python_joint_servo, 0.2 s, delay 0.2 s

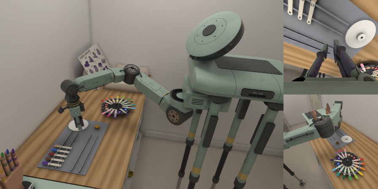R joints 37 107 -93 85 -70 95 23, 763 51 98, -11 -5 -99, 42 -91 0, 17. Torso joints 618. Base. Camera 358 928 853, 7 -86 -50, -99 -12 7
arm.servo_j([0.649, 1.868, -1.618, 1.492, -1.225, 1.659, 0.400])
arm.gripper.move(0.017)
torso.move(0.618)
base.move(0.000, 0.000, 0.000)

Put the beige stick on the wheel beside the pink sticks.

arm.servo_j([0.374, 1.806, -1.713, 1.189, -1.202, 1.624, 0.784])
